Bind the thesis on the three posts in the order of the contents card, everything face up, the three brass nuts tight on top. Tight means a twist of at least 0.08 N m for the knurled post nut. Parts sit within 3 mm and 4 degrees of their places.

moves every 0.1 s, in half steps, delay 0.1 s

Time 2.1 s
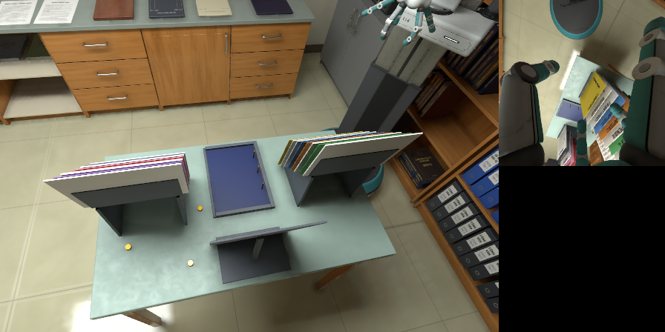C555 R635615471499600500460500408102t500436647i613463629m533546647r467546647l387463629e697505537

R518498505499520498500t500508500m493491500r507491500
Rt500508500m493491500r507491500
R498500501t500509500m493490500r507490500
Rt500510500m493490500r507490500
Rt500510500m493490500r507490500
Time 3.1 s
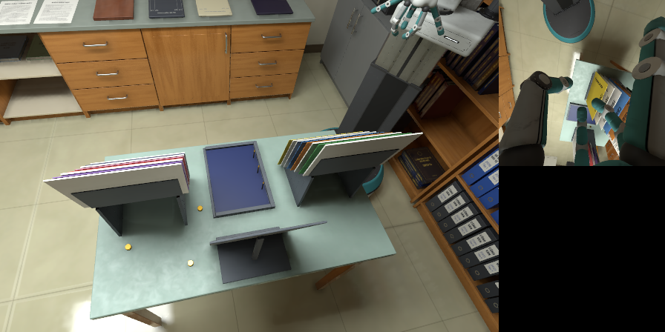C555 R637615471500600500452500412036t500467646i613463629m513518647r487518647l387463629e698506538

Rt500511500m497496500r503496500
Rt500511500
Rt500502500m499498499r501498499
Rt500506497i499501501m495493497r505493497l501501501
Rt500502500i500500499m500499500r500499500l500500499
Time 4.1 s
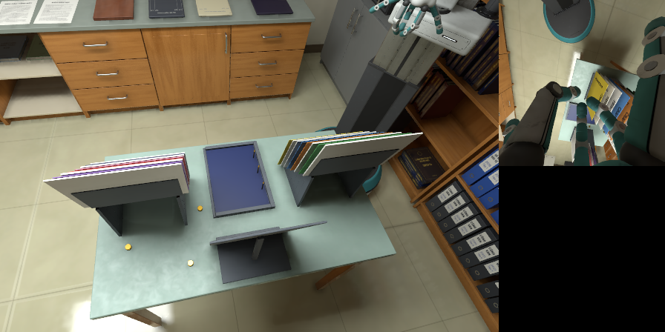C555 R635614472500600500455500411014t500484645i613463629m509512646r491512646l387463629e695506541

Rt500499501 B506454530
B507448535
B508442540
B508437543
B509433545
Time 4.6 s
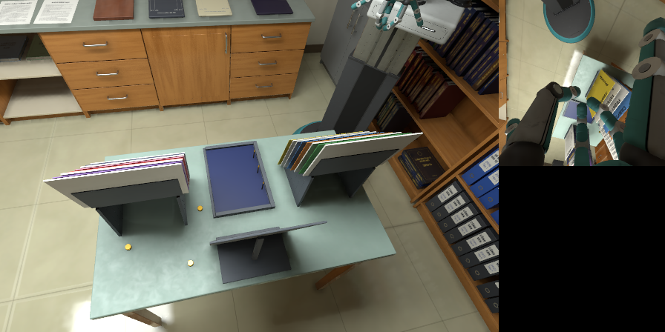C555 R620614480500600500468500405017t500483646i612463630m510514646r490514646l388464630e669506557

B509432546
B509432546
B509433545
B509435544
B508439541
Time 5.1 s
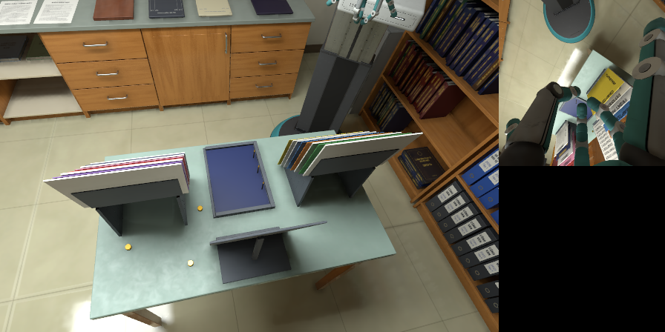C555 R601614487500600500485500401018t500483646i612463630m510514646r490514646l388463630e636506570

B507445537
B506452533
B505459528
B504467522
B503477516
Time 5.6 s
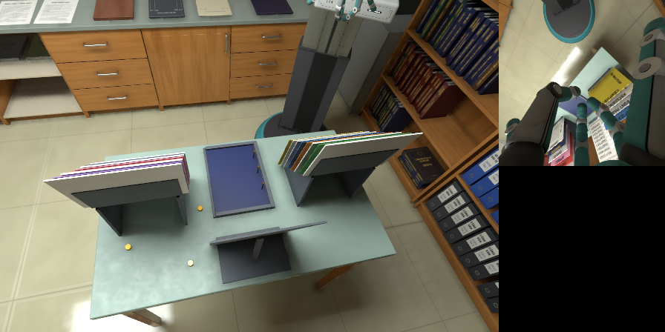C555 R587614489500600500496500400018t500483646i612463630m510514646r490514646l388463630e613506576

B501487509
B500495504
B501496503
B503491506
B505484510
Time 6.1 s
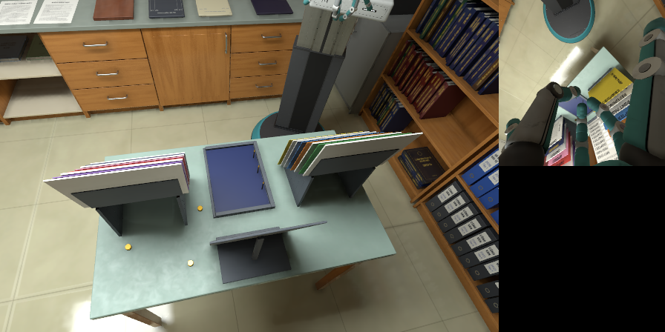C555 R586614489499600500499500400018t500483646i612463629m510514646r490514646l388463630e608506577

B506477515
B508471519
B509466523
B511462526
B513457529
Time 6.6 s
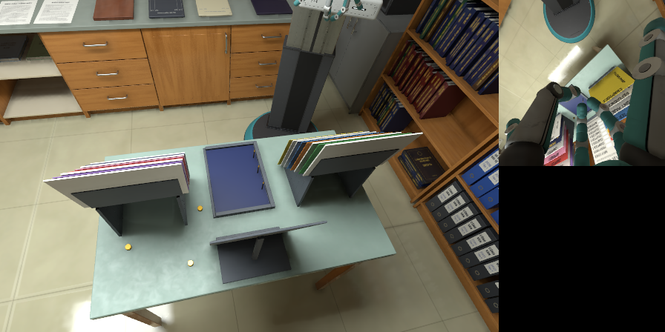C555 R576614487500600500506500400018t500483646i612463629m510514646r490514646l388463630e592506576

B515452533
B516448536
B517444538
B518440540
B519437543
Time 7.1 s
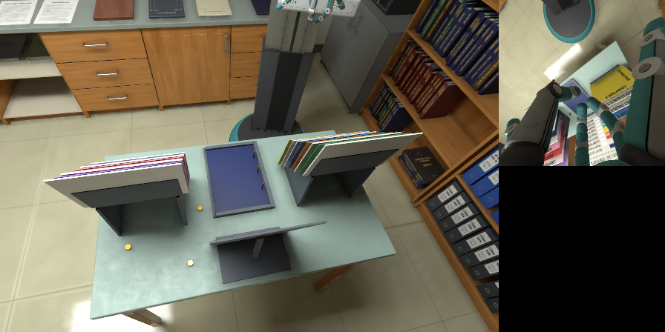C555 R561614482500600500518500402018t500483646i612463629m510514646r490514646l388463630e570506573

B520435545
B521433546
B522431547
B522430548
B522429549
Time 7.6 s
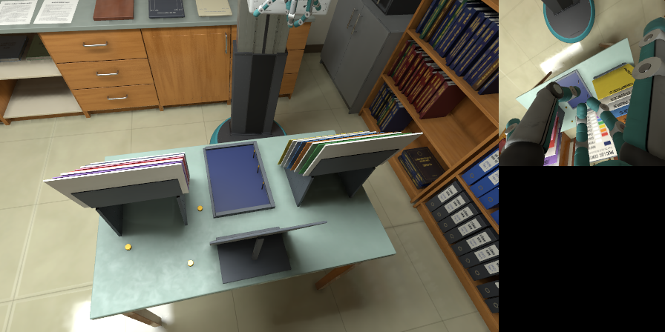C555 R540614470500600500537500407018t500483646i612463629m510514646r490514646l388463630e528506560

B522429549
B522430548
B522431547
B521432546
B520434545
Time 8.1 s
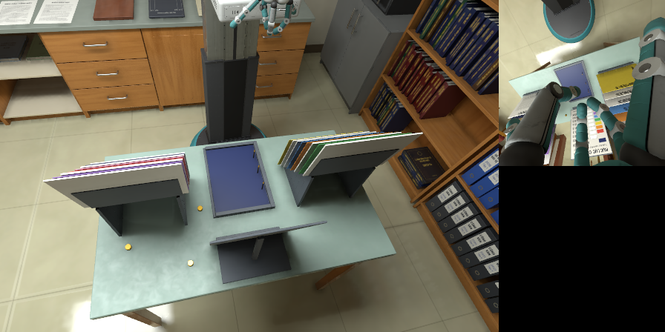C555 R523614456500600500553500415018t500483646i612463629m510514646r490514646l388463630e495506542

B520436544
B519439542
B517442539
B516446537
B515450534
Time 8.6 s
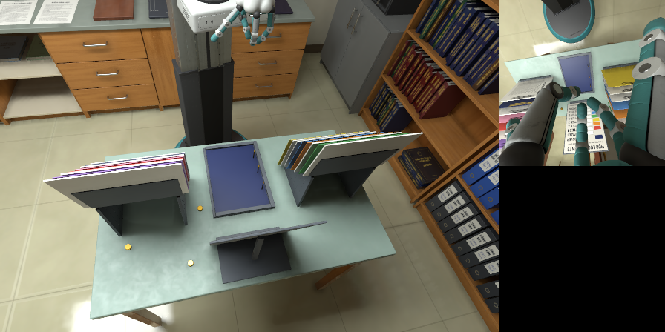C555 R509614441500600500565500424018t500483646i612463629m510514646r490514646l388463630e469506522

B514455531
B512460528
B510465524
B508470520
B507475517
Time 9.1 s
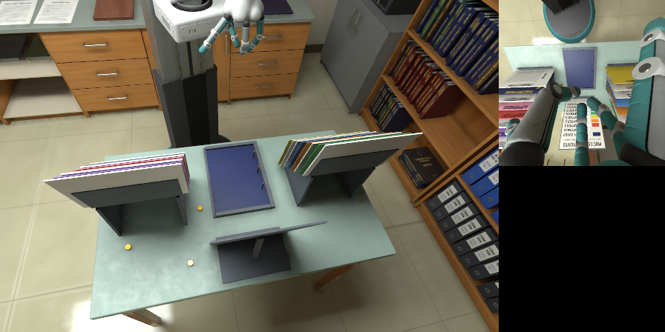C555 R503614431500600500572500431018t500483646i612463629m510514646r490514646l388463630e454506508

B506481513
B504487509
B502494504
hold
hold
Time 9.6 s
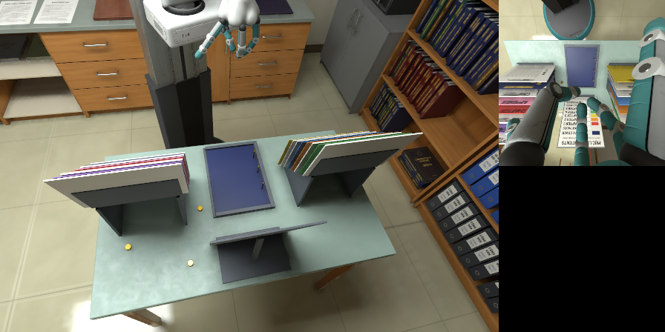C555 R501615427500600500574500433018t500483646i612463629m510514646r490514646l388463630e450506503

hold
hold
hold
R497500499
R497510499e500510500
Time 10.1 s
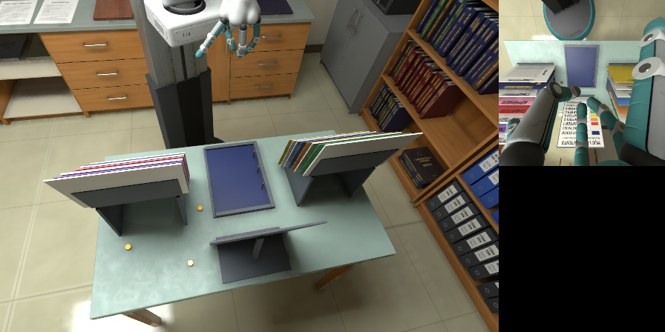C555 R501615428500600500574500433018t500483646i612463629m510514646r490514646l388463630e450506503

R498526501e500528500
R498538501e500540500
R498540501e500542500
R497534499e499538503
R497520499e499524503
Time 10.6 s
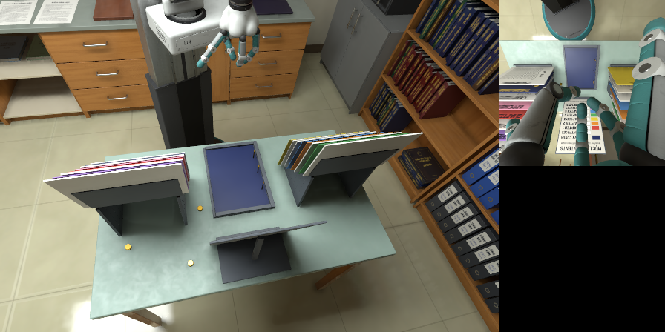C555 R501624428500600500574500433018t500483646i612463629m510514646r490514646l388463630e450515503

hold
hold
hold
hold
R499500498
R515502489497504499500
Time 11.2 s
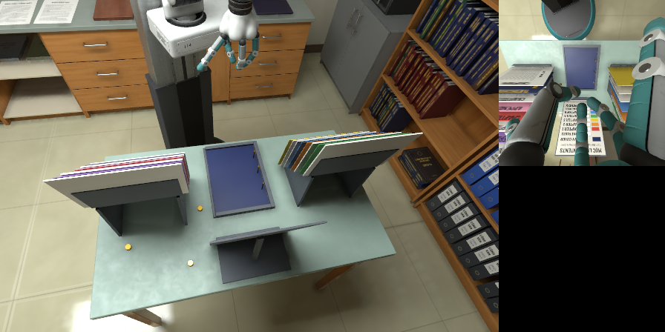C555 R501625428500600500574500433018t500483646i612463629m510514646r490514646l388463630e450516503

R537504477494510496500
R563506461491516492500
R582508448491520490500
R589510444489522491500
R591508445488522489500
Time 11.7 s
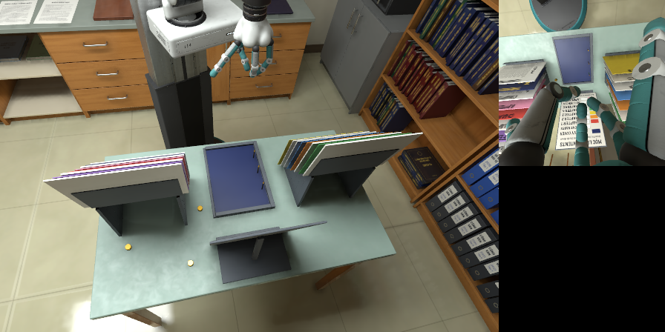C555 R517626418504600493565492424018t500483646i612463629m510514646r490514646l388463630e459516491

R591508445487522487500
R591508443487522487500
R591508443487522487500
R591506443487522487500
R591506443489524487500
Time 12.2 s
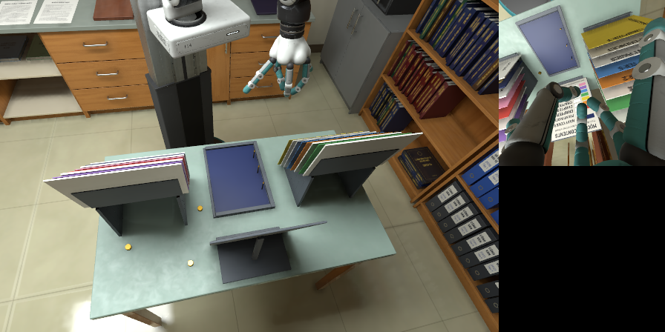C555 R542629402511598481547478414018t500483646i612463629m510514646r490514646l388463630e474520477

R591508445489522487500
R591508443489522487500
R591506443487522487500
R589506444487522487500
R584506449489520487500
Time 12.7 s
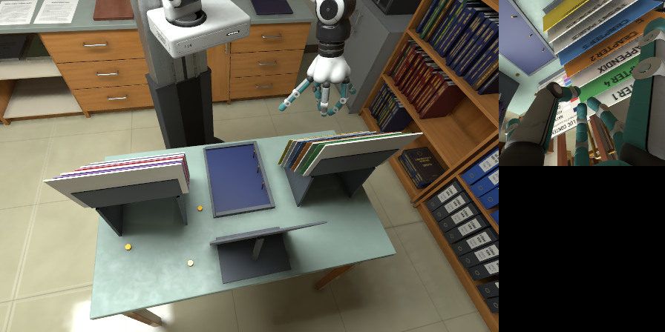C555 R568632387515594469525466409018t500483646i612463629m510514646r490514646l388463630e490530466

R564504458492516488500
R543502471493512492500
R520498485
hold
R496496499499500498500
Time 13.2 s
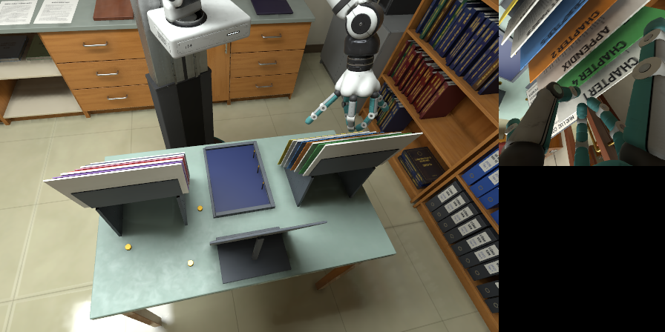C555 R582633378517591463512460409018t500483646i612463629m510514646r490514646l388463630e497536462

hold
R496502501
R496516506
R495532512
R493548517499500498500
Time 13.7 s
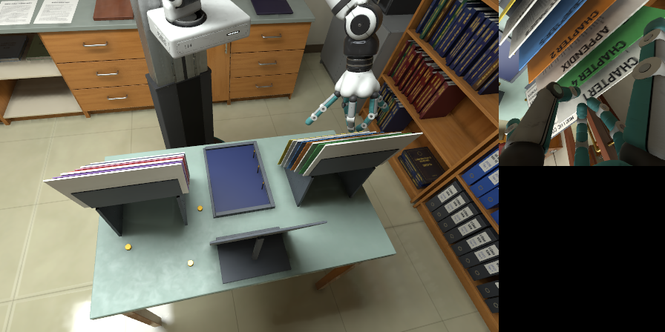C555 R581634378518591462512460409018t500483646i612463629m510514646r490514646l388463630e498536462

R493554517
R494552513
R494548508
R496540506
R496532506
